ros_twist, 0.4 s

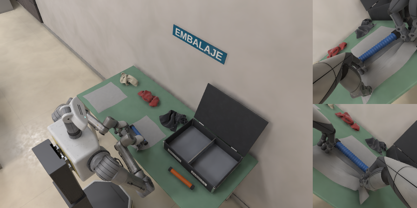R 452 -19 41, -3 0 -100, 100 2 -3, 0, tips 18 47 135, 25 54 136, 7 55 136, -11 51 132. L 453 162 20, -3 1 -100, -100 9 3, 44, tips 14 -21 134, 25 -81 136, 7 -81 135, -11 -81 132. Base. Camera -128 -791 1603, 47 47 -75, 73 -69 2

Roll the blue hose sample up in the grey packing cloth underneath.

right_twist: {linear: {x: 0.000, y: 0.000, z: 0.000}, angular: {x: 0.00, y: 0.00, z: 0.00}}
right_gripper: {position: 0.000}
right_thumb: {thumb_x: 0.000, thumb_y: 0.000, thumb_z: 0.000}
right_index: {index_x: 0.000, index_y: 0.000, index_z: 0.000}
right_middle: {middle_x: 0.000, middle_y: 0.000, middle_z: 0.000}
right_ring: {ring_x: 0.000, ring_y: 0.000, ring_z: 0.000}
left_twist: {linear: {x: 0.000, y: 0.000, z: -0.006}, angular: {x: 0.00, y: 0.00, z: 0.00}}
left_gripper: {position: 0.044}
left_thumb: {thumb_x: 0.000, thumb_y: 0.000, thumb_z: 0.000}
left_index: {index_x: 0.000, index_y: 0.000, index_z: 0.000}
left_middle: {middle_x: 0.000, middle_y: 0.000, middle_z: 0.000}
left_ring: {ring_x: 0.000, ring_y: 0.000, ring_z: 0.000}
cmd_vel: {linear: {x: 0.000, y: 0.000}, angular: {z: 0.000}}
